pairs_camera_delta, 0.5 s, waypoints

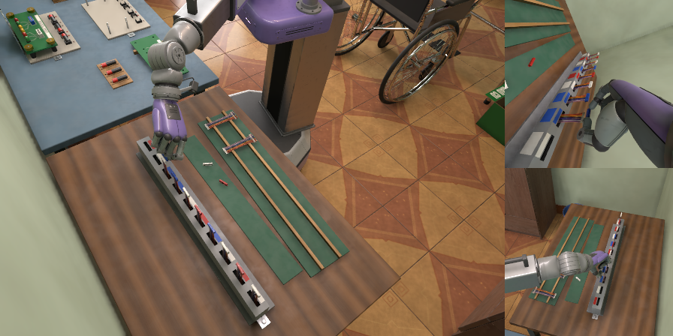R -211 -28 827, -43 77 48, 53 64 -56, 3, tips 17 31 104, 18 65 105, 7 32 74, -8 30 67, -17 31 60. Base. Camera 1593, 7 -58 -81

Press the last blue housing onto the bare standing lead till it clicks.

position x=-4 y=+6 z=+6 rotation rx=-6.7 ry=-6.6 rz=+5.0 grip=-3 thumb thumb_x=+0 thumb_y=+3 thumb_z=-2 index index_x=+1 index_y=-5 index_z=-2 middle middle_x=+0 middle_y=+0 middle_z=+0 ring ring_x=-1 ring_y=+0 ring_z=-2 little little_x=+1 little_y=+0 little_z=+0 | base forward=+0 left=+0 turn_left=+0.0
